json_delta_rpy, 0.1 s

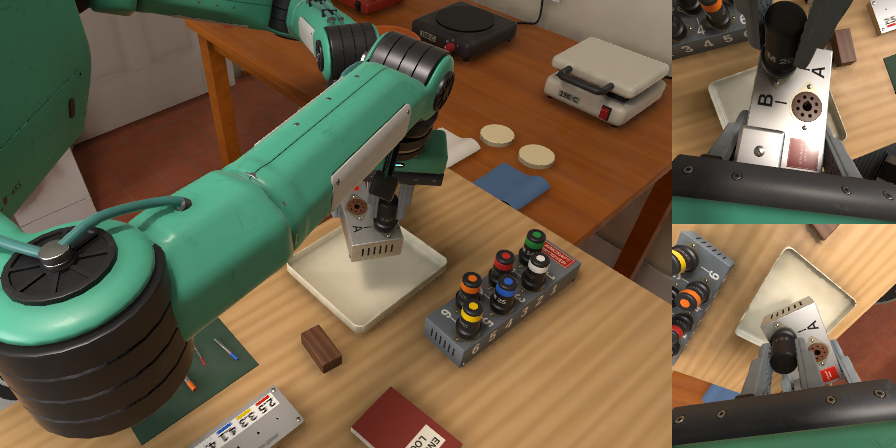R 605 -21 171, -6 16 -98, -100 -8 4, 25. L 568 37 122, 15 -42 -89, -94 -33 0, 70. Camera 621 -558 650, -11 72 -69, 99 14 -1

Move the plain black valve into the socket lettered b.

{"right": {"position": {"x": -1.1, "y": -0.5, "z": 0.7}, "rotation": {"roll": 0.4, "pitch": -2.0, "yaw": -0.3}, "grip": 0.00}, "left": {"position": {"x": 0.4, "y": 0.4, "z": -0.3}, "grip": 0.54}}
